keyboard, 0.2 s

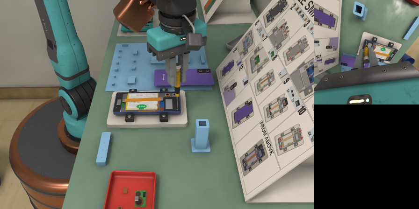R 29 383 522, 0 100 0, -87 0 -49, 15. Camera 1364, -2 66 75, 100 3 0

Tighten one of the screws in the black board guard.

> f3 x15
